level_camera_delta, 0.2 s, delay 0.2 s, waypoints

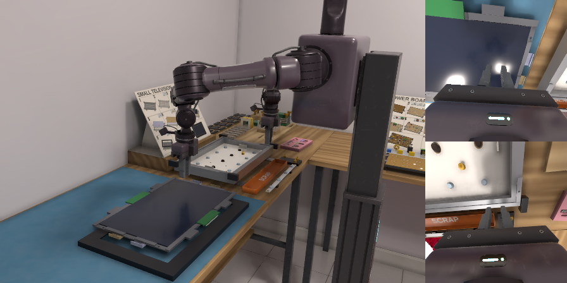R 277 538 1785, 0 100 0, 46 0 89, 21. L -82 537 1346, 0 100 0, 46 0 89, 21. Base. Camera 604, 1 29 96, 100 -3 0

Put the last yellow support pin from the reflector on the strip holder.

R411504488501500500500 L501500499500500500500 B500500500
